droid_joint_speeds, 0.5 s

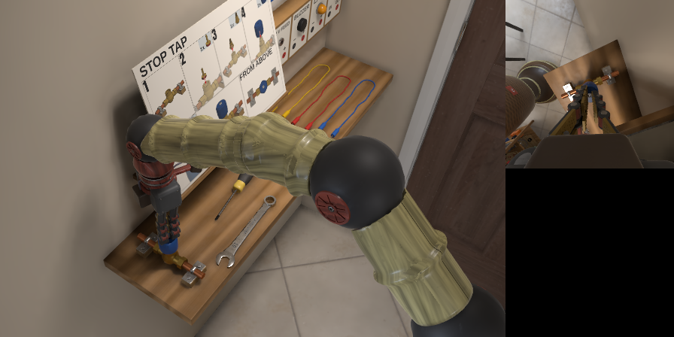R joints 17 8 33 79 -1 59 -73, 597 -181 117, 0 -2 -100, 83 -56 1, 8. Torso joints 122. Camera 206 371 1040, 23 -63 -74, -93 -37 3

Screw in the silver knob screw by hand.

[0.00, 0.01, 0.00, 0.00, -0.01, -0.01, 1.96, 0.94, 0.000]
